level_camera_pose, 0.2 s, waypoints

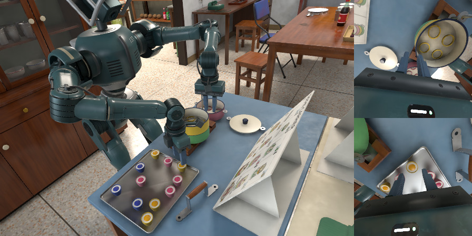R -54 590 593, 0 100 0, 46 0 -89, 46. L 84 514 786, 0 100 0, -92 0 40, 23. Base. Camera 667, -6 57 82, 99 11 0
R487647398500600500546500411046 L521628446500600500408500540023 B500500500

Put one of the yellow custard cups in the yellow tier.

R487650399500600500546500411046 L527629459499600500400499510027
